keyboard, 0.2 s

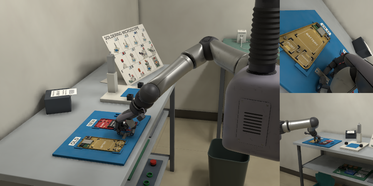R -78 576 1014, 0 100 -1, -94 0 34, 3, tips 15 27 90, 16 47 92, 6 37 62, -8 34 55. Camera 586, -1 37 93, 100 4 0

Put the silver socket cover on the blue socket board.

> x3 thumb 0 2 -1 index 0 -1 -1 middle 0 0 -2 ring 0 0 -2
